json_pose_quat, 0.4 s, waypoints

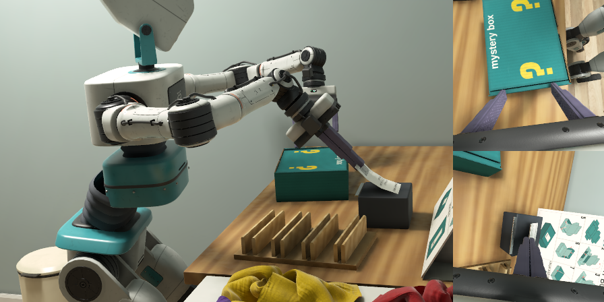R 597 -204 137, 68 -4 -73, 72 -14 68, 0. L 491 222 90, -1 -36 -93, -100 3 0, 99. Base. Camera 558 -1783 552, -16 96 -23, 99 14 -8
{"right": {"position": [0.597, -0.204, 0.137], "rotation": [0.253, 0.707, 0.607, 0.262], "gripper": 0.000}, "left": {"position": [0.491, 0.222, 0.090], "rotation": [0.130, 0.683, -0.707, 0.129], "gripper": 0.099}, "base": [0.000, 0.000, 0.000]}

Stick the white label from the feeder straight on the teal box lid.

{"right": {"position": [0.603, -0.193, 0.201], "rotation": [0.224, 0.714, 0.619, 0.238]}, "left": {"position": [0.491, 0.223, 0.079], "rotation": [0.125, 0.684, -0.708, 0.122]}}
